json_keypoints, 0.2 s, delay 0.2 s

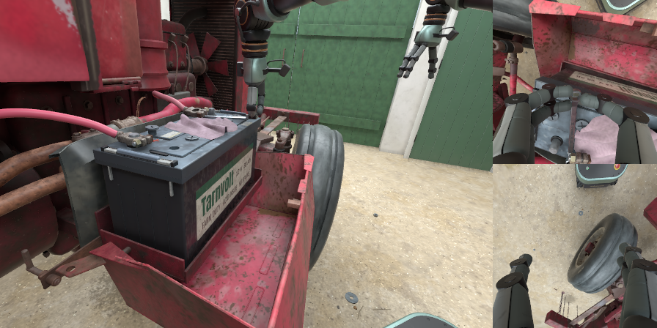R 544 -237 988, 0 0 -100, 0 100 0, 126, tips 0 -75 146, 12 74 147, -12 74 147. L 528 385 867, 12 -13 -98, -83 54 -17, 10, tips 0 16 130, 12 -11 131, -12 -11 131. Camera -60 674 1010, 83 -39 -40, -40 -92 6
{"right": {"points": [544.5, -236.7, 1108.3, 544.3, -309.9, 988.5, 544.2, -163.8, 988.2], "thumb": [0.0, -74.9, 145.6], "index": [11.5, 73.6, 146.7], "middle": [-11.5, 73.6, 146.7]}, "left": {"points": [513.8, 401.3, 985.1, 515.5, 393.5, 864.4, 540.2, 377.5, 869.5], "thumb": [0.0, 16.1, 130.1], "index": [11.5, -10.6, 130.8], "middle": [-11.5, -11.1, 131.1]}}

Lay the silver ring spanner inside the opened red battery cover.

{"right": {"points": [544.2, -236.6, 1108.4, 544.2, -309.8, 988.5, 544.1, -163.7, 988.4]}, "left": {"points": [511.9, 398.3, 984.8, 517.6, 387.9, 865.0, 534.1, 377.2, 868.4], "thumb": [0.0, 6.8, 123.9], "index": [11.5, -3.9, 126.5], "middle": [-11.5, -3.4, 126.6]}}
